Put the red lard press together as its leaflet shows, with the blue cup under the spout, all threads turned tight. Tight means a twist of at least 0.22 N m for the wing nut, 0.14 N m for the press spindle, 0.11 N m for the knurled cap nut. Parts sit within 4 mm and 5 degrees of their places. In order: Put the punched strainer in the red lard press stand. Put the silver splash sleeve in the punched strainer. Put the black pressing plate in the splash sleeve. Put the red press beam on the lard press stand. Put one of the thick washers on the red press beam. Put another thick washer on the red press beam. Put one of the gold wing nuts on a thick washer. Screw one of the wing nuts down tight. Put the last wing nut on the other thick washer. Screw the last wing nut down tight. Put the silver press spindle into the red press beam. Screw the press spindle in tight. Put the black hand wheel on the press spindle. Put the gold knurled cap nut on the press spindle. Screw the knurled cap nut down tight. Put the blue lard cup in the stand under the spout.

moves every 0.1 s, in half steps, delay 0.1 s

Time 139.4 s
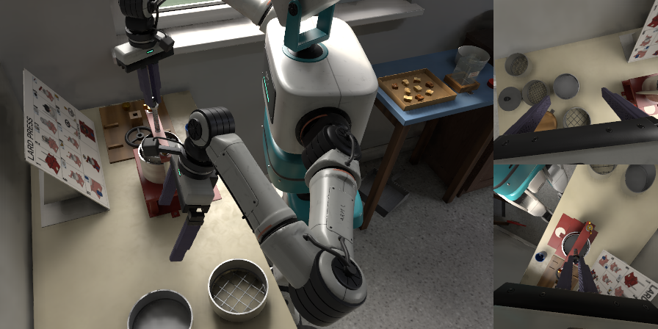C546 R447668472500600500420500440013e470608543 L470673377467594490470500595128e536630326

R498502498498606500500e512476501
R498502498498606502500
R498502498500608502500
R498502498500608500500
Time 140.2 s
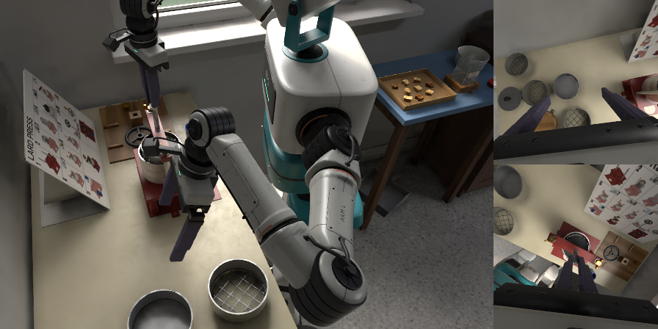C546 R447669472500600500443501582013e475598542 L470673377467594490470500595128e536630326

R498502500500606500500e517470489
R498502500500606500500
R498502500500606500500
R498502500502606500500
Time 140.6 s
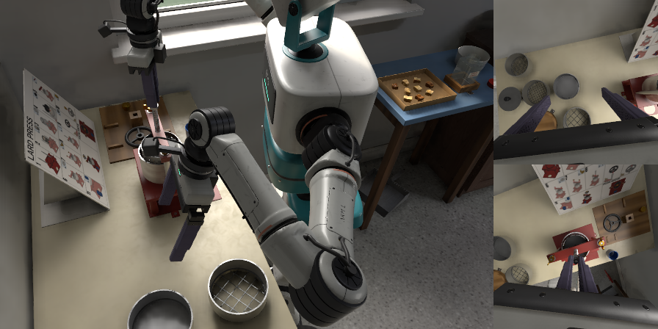C546 R447669472500600499520501598013e479592540 L470673377467594490470500595128e536629326

R498502500502606500500
R500502500502606500500e525468478
R500502500500606500500
R500502500500600500512
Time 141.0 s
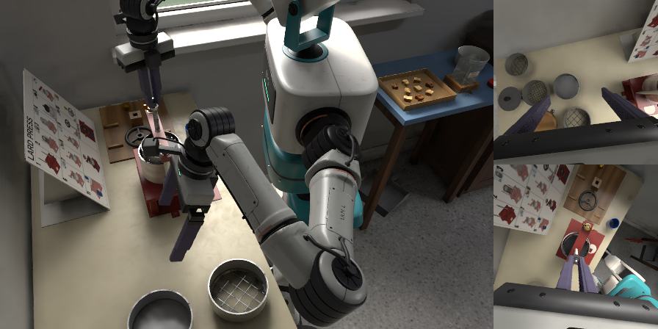C546 R447669472500600500584500554013e483587536 L470673377467594490470500595128e536630326

R500502500502562500500
R500502500502522500500
hold
hold
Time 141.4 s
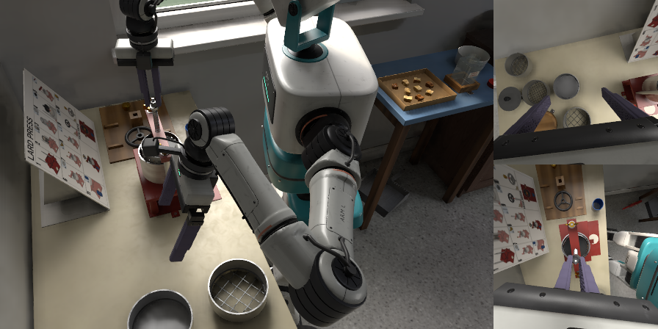C546 R447669472500600500600500508025e486583533 L470673377467594490470500595128e536630326

hold
R500498500500492500500
R500498500500454500500
R498500500500414500500
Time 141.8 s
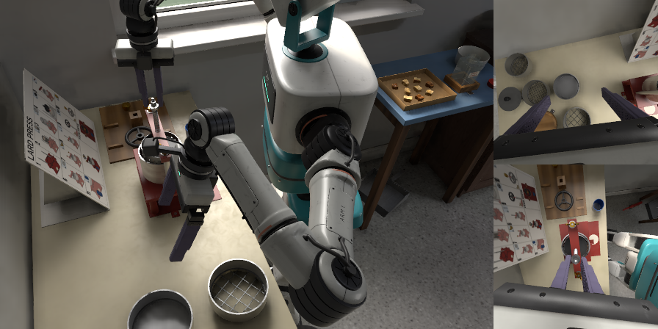C546 R447669472500600500599500515025e486583533 L470673377467594490470500595128e536630326

R500502500500398500500
R500500500500394500500
R500500500500394500500e483526515
R498500500500394500500
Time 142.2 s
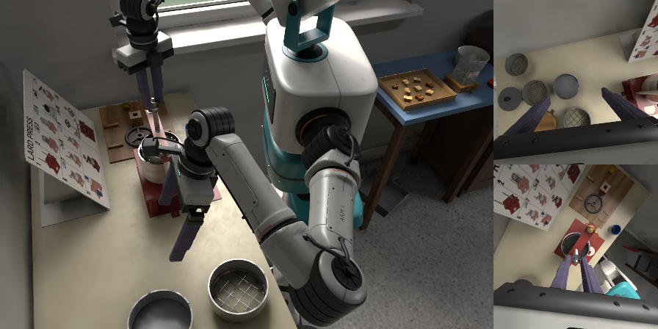C546 R447669472500600500561500580025e481589538 L470673377467594490470500595128e536630326

R498500500500394500500
R500500500500394500500
R500500500500394500500e485524511
R502502500500394500500
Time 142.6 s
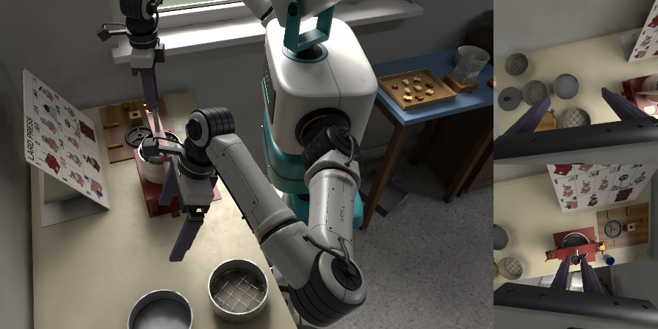C546 R447669472500600500485500599025e477595540 L470673377467594490470500595128e536630326

R500500500500394500500
R500500500500394500500
R500500500500394500500e488522505
R500502500500394500500
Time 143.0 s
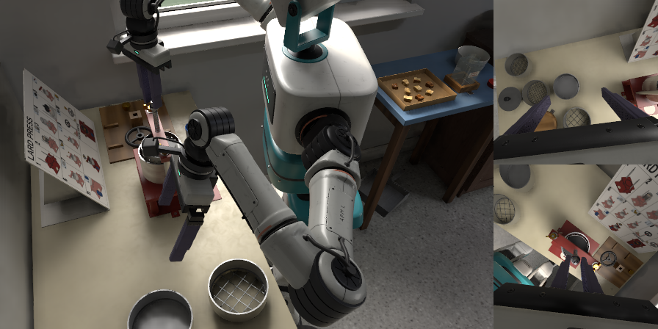C546 R447669472500600500418500557025e474601542 L470673377467594490470500595128e536630326

R500500500500394500500
R500500500500394498500e488522503
R500500500500394500500
R500500500500394500500
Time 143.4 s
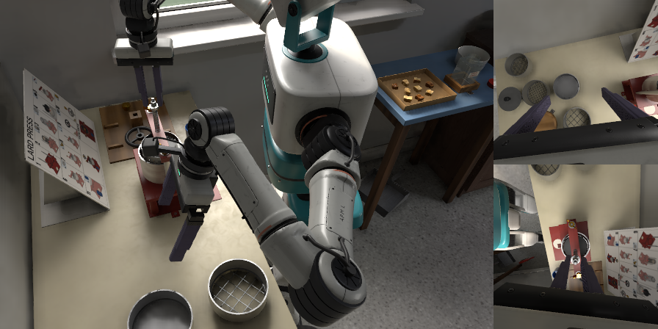C546 R447669472500600500402500481025e471606543 L470673377467594490470500595128e536630326

R500500500500394500500
R500502500500394500500e492516498
R500502500500394500500
R502500500500394500500
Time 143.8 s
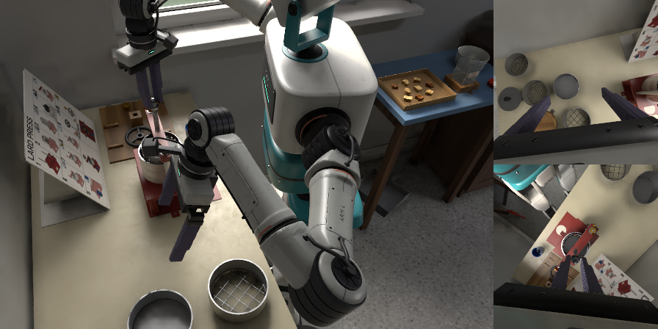C546 R447669472500600500446500416025e469611544 L470673377467594490470500595128e536630326

R500500500500394500500
R500500500502394500500e494514496
R500500500500394502500
R500500500500400502475
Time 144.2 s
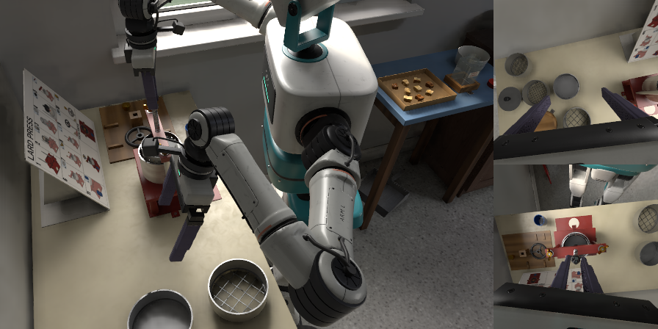C546 R447669472500600500523500403025e467615543 L470673377467594490470500595128e536630326

R500500500500438500500
hold
R500500500502498500500
hold
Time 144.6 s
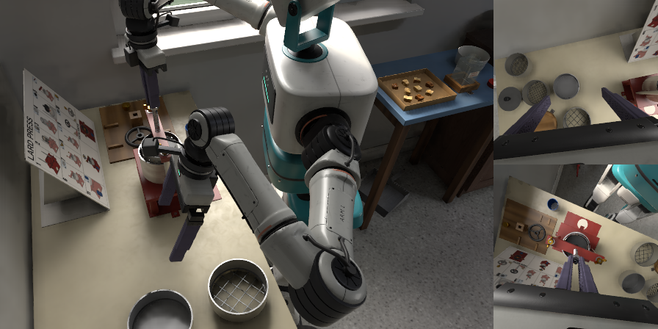C546 R447669472500600500557500418013e466617543 L470673377467594490470500595128e536630326

R500500500500500500500
hold
hold
R500502500500544500500
R500502500500590500500e508482504
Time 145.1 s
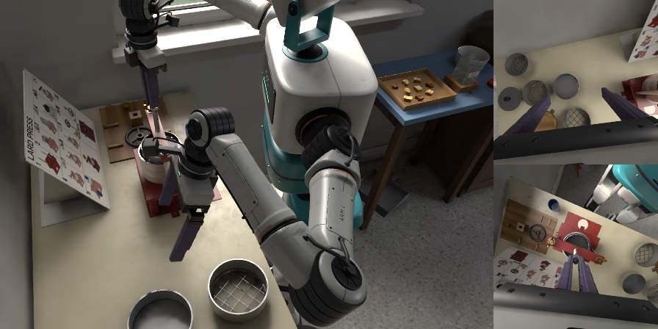C546 R447669472500600501554501416013e466617543 L470673377467594490470500595128e536630326

R500502500500606500500
R500502500500606500500
R500502500500606500500
R500502500500606500500e508480504
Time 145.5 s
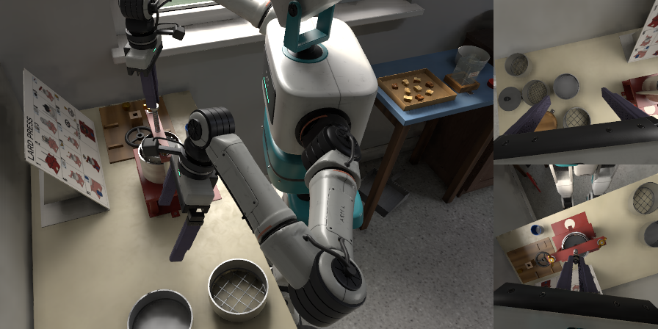C546 R447669472500600500478501402013e468613543 L470673377467594490470500595128e536630326

R500502498500606500500
R500502498500606500500
R500502498500606500500e510480501
R500502498498606500500
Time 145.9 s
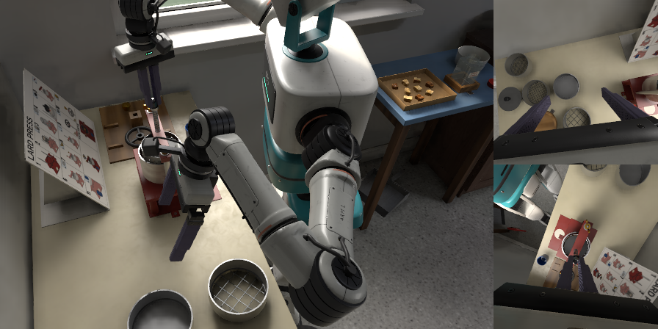C546 R447669472501600500414501448013e469609543 L470673377467594490470500595128e536630326

R500502498500606500500
R500502498500606500500e512476497
R500502498500606500500
R498502498500606502500
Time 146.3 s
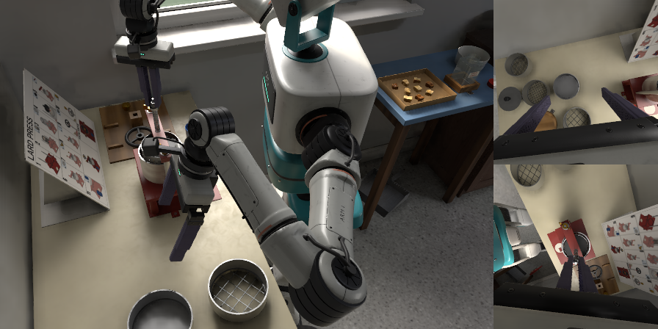C546 R447669472501600500403501526013e472604543 L470673377467594490470500595128e536630326

R498502498500608502500
R498502498500608500500e516472493
R498502498500606500500
R498502498500606502500
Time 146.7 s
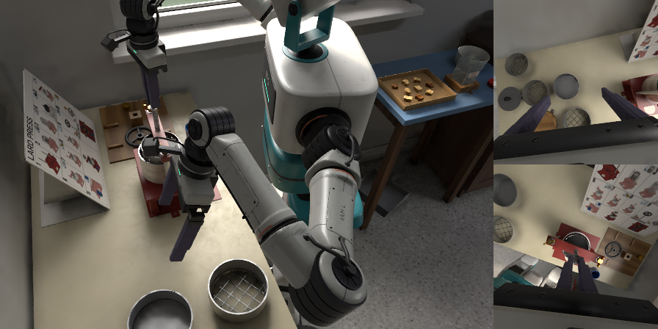C546 R447670472500600500452501588013e475599542 L470673377467594490470500595128e536630326

R498502498500606502500
R498502498500606500500
R498502498500606500500e519470485
R498502500500606500500
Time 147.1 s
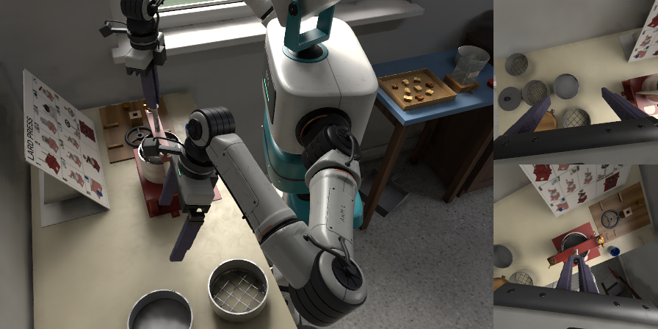C546 R447670472500600500530500595013e478594540 L470673377467594490470500595128e536630326

R498502500500606500500
R498502500502606500500
R498502500502606500500
R498502500500598500512e524470474
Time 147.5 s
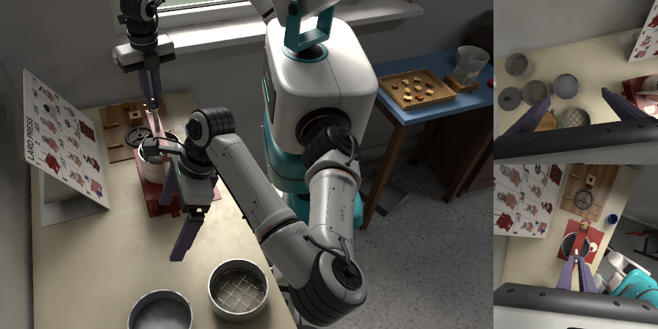C546 R447670472500600500590500545013e482588537 L470673377467594490470500595128e536630326

R498502500500562500500
hold
hold
R500500500502492502500
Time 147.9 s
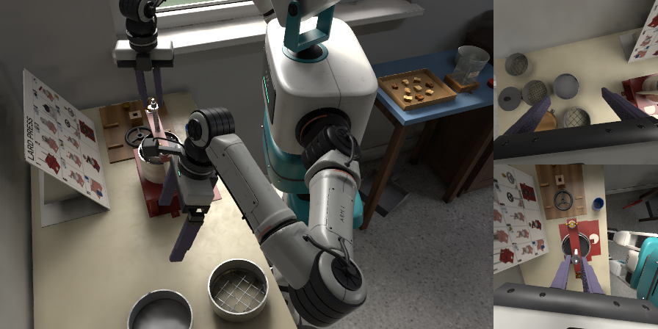C546 R446670472500600500600500508025e486584534 L470673377467594490470500595128e536630326

R502500500500456502500
R502500500500416500500
R498500502500396500500
R498500500500394500500
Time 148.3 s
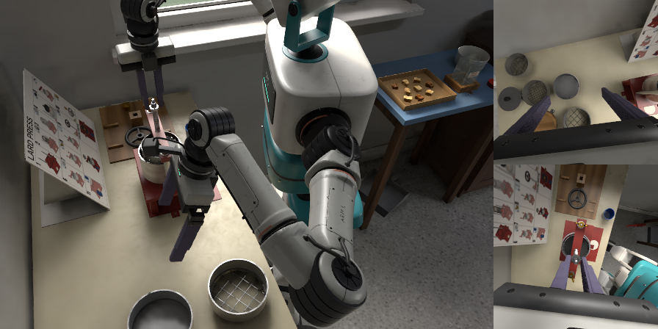C546 R447670472500600500587500549025e484586536 L470673377467594490470500595128e536630326

R500500500500394500500
R500500500500394500500
R500500500500394500500
R500500500500394500500e485522509
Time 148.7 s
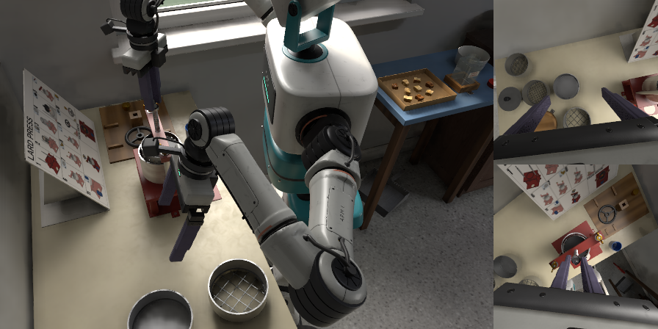C546 R447670472500600500525500597025e478593540 L470673377467594490470500595128e536630326

R500500500500394500500
R500500500500394502500
R500502500500394500500
R502502500500394500500
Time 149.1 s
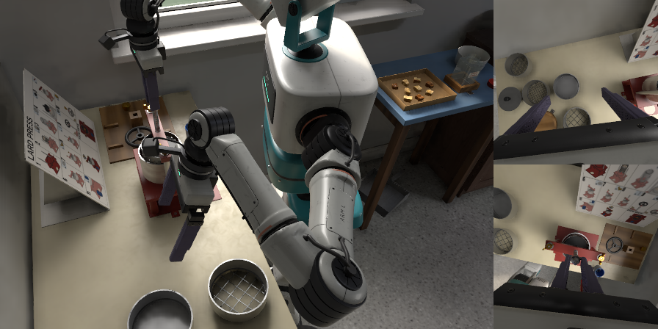C546 R447670472500600500447500585025e475599542 L470673377467594490470500595128e536630326

R500500500500394500500e490520503
R500500500500394500500
R502500500500394500500
R500500500500394500500
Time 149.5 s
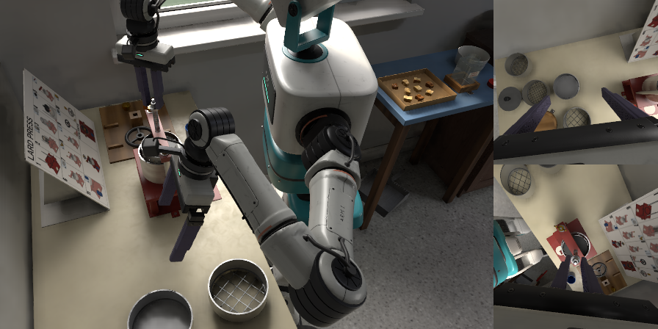C546 R447670472500600499402500521025e472604543 L470673377467594490470500595128e536630326

R500500500500394500500e490518499
R500500500500394500500
R500500500500394500500
R500502500500394500500
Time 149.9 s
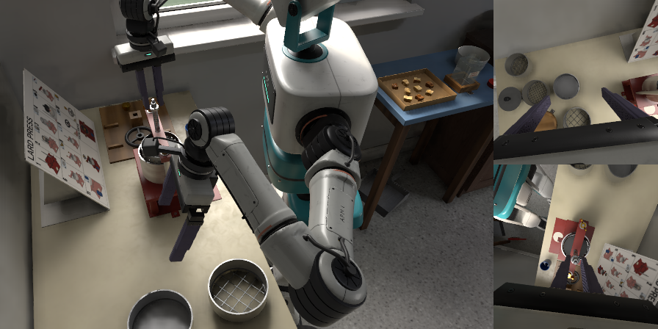C546 R447670472500600499417500444025e470609544 L470673377467594490470500595128e536630326

R500502500500394500500e492516496
R500500500500394500500
R500500500500394500500
R500500500500394502500
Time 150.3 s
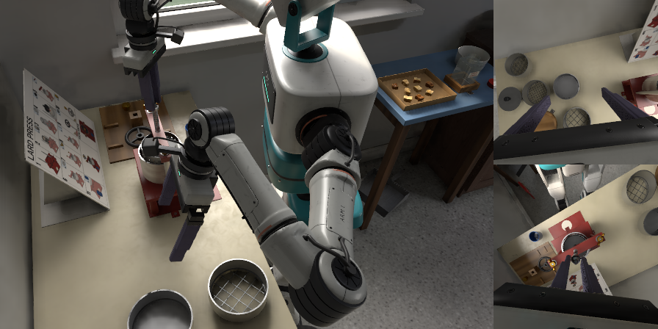C546 R447670472501600500483500401025e468613544 L470673377467594490470500595128e536630326

R500500500500394502500e496510496
R500500500502400500475
R500500500502438500500
R500500500500478500500
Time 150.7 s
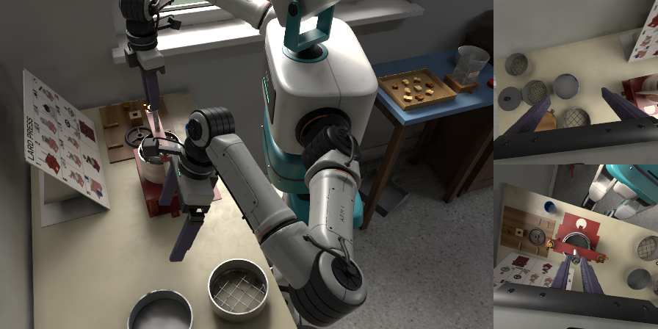C546 R447670472500600500554500416022e467617543 L470673377467594490470500595128e536630326

R500500500
hold
hold
R500500500500546500500
R500500500500590500500
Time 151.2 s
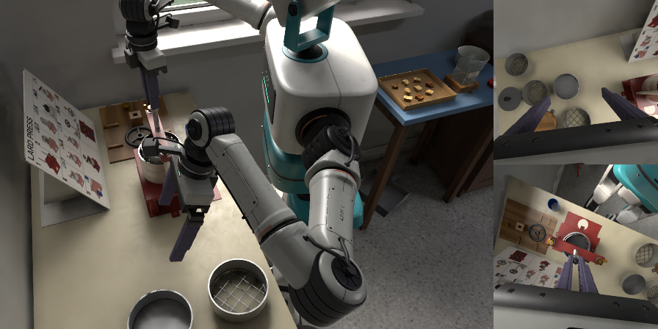C546 R447670472500600500558500418013e466617543 L470673377467594490470500595128e536630326

R500500500500606500500
R500500500500606500500e508480504
R500500500500606500500
R500500500500606500500
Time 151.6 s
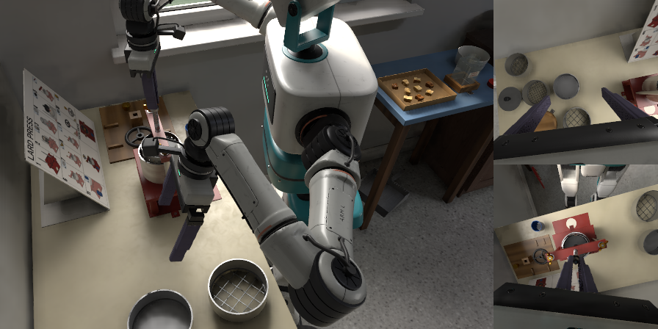C546 R447670472500600500488500401013e467614543 L470673377467594490470500595128e536630326

R500500500500606500500e508480502
R500500498500606500500
R500500498500606500500
R500500498500606500500e512476499
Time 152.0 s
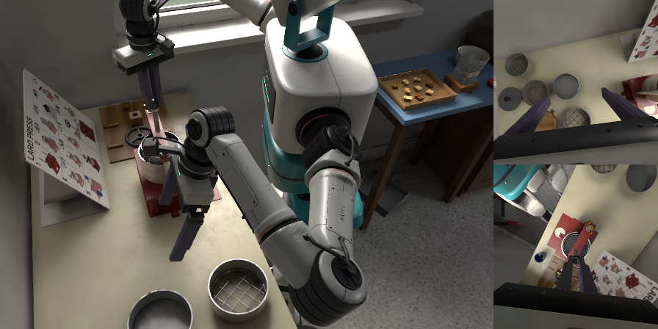C546 R447670472500600500420500440013e469610543 L470673377467594490470500595128e536630326

R500500498500606500500
R500502498500606500500
R500502498500606500500
R498502498500606500500
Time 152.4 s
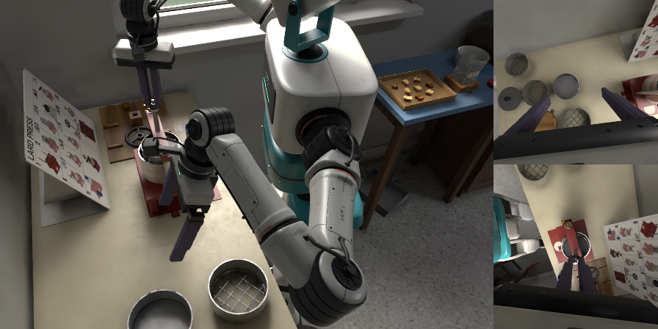C546 R447671472500600500401501516013e471605543 L470673377467594490470500595128e536630326

R498502498500606500500e514472495
R498502498500608502500
R498502498500608502500
R498502498500606500500
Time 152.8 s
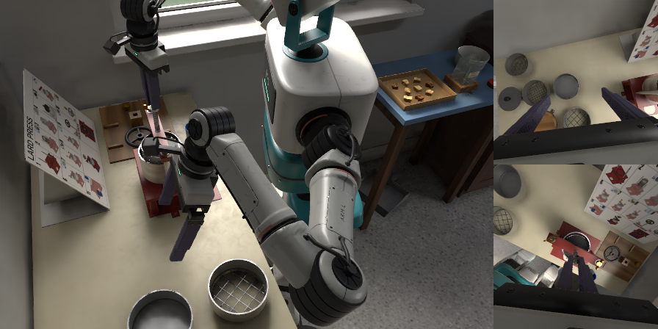C546 R447671472500600500443500582013e474600542 L470673377467594490470500595128e536629326

R498502498500606500500e517472489
R498502498500606500500
R498502498500606500500
R498502500500606500500
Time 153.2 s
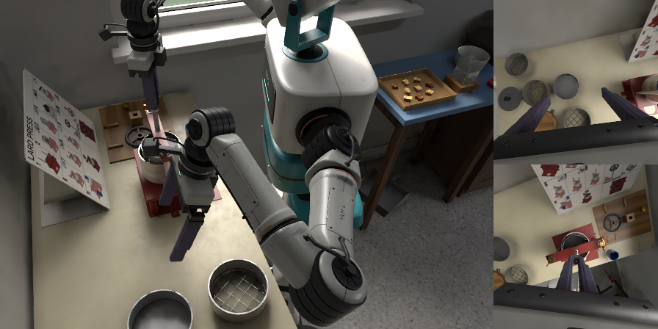C546 R447671472500600500520500598013e478594540 L470673377467594490470500595128e536630326

R498502500502606500500
R498502500502606500500e523468479
R498502500502606500500
R498502500500600502512
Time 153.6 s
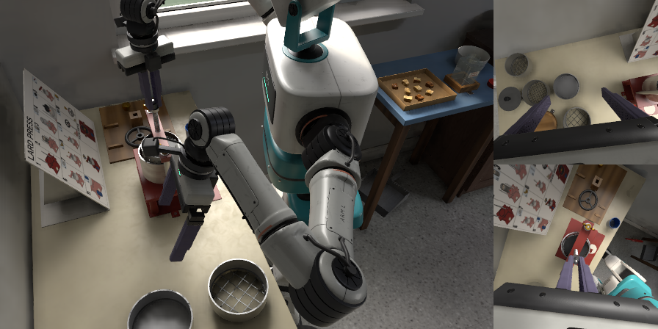C546 R447671472500600500585500553013e482588537 L470673377467594490470500595128e536630326

R498502500500562502500
hold
R498500500502502500500
R500500500
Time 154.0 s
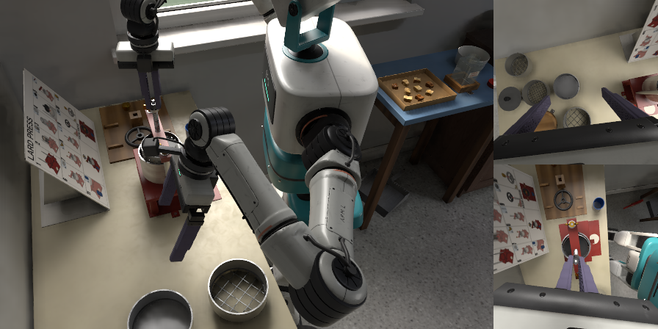C546 R447671472500600500600500508023e485585534 L470673377467594490470500595128e536630326

hold
R502500500500492500500
R500500500500454500500
R500500500500412500500
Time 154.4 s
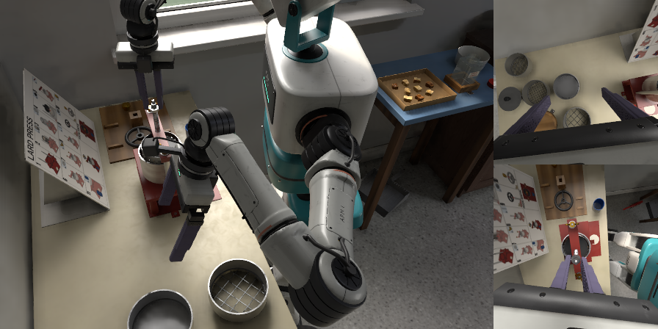C546 R447671472500600501599500511025e484585534 L470673377467594490470500595128e536630326

R500500500500392500500
R500500500500390500500
R500500500500390500500e481526515
R500502500500390500500
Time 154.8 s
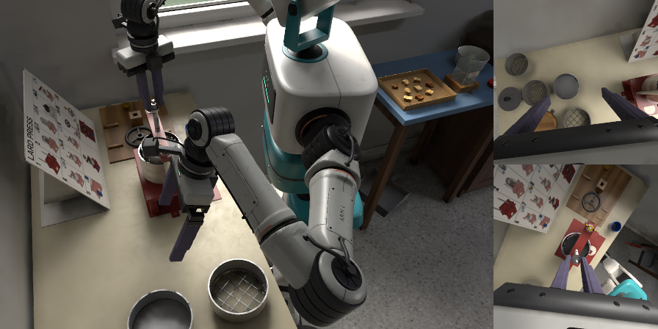C546 R447671472500600500566500575025e480591538 L470673377467594490470500595128e536630326

R500502500500390500500
R498500500500390500500
R498500500500390500500e487526509
R500500500500390500500
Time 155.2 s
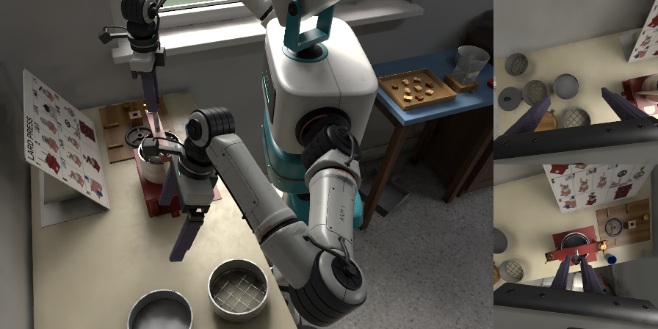C546 R447671472500600500489500599025e476597541 L470673377467594490470500595128e536630326

R502500500500390500500
R500500500500390500500
R500500500500388500500e488522505
R500500500500388500500
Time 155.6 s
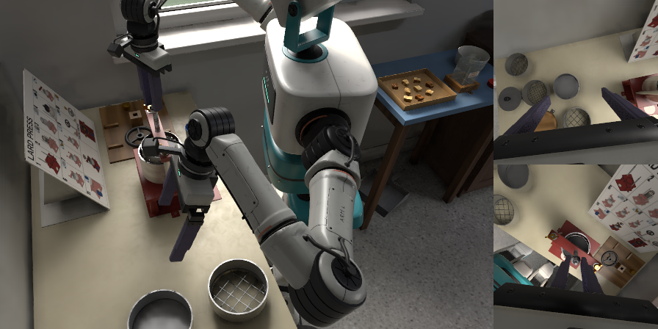C546 R447671472500600500419500558025e472603543 L470673377467594490470500595128e536630326

R500500500500390500500
R500502502500390500500
R500502500500390500500e492518500
R500500500500390500500
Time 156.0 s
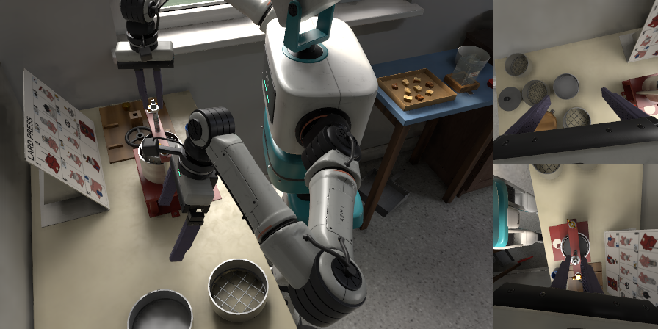C546 R447671472500600499402500478025e470609544 L470673377467594490470500595128e536630326

R500498500500390500500
R500500500502398500475
R500502500500436500500
R502502500500476500500
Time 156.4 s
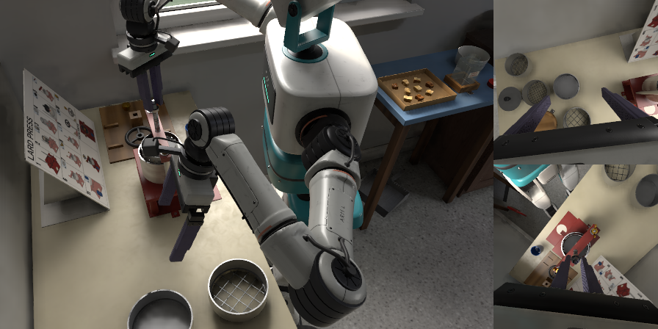C546 R447671472500600500449500414025e468613543 L470673377467594490470500595128e536630326

R500500500
hold
hold
hold
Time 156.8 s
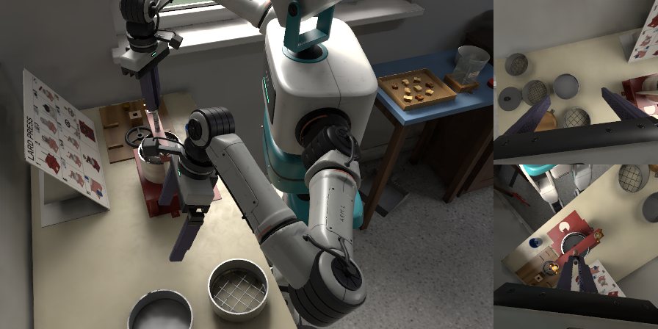C546 R447671472500600500458500409013e468614544 L470673377467594490470500595128e536630326

hold
R500500500500548500500e506484500
R500500500500594500500
R500500500500608500500
R500500500500608500500
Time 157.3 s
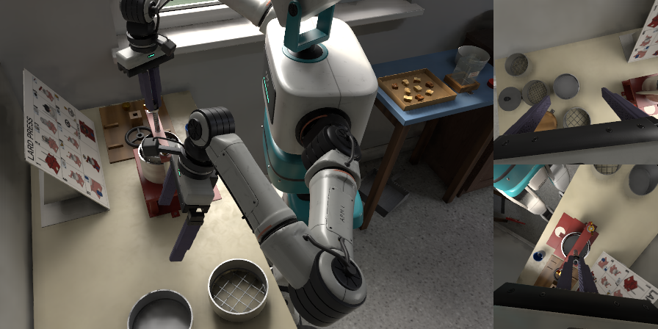C546 R447671472500600500423500437013e469611544 L470673377467594490470500595128e536630326

R500500500500610500500e510476497
R500500500500610500500
R500500500500610500500 L500500500
R500500500500610500500e512474495
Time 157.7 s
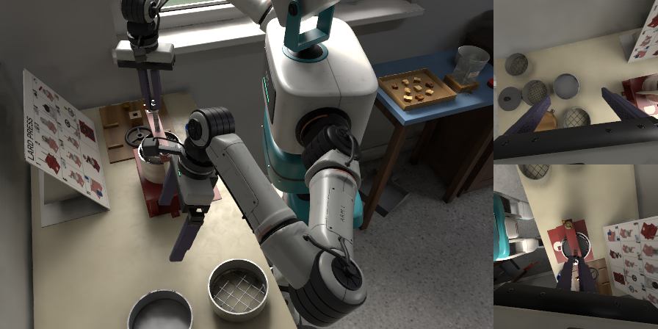C546 R447671472500600500401500514013e471607544 L470673377467594490470500595128e536630326

R500500500500610500500
R500500500500610500500
R500500500500610500500e516474493
R500500500500610500500
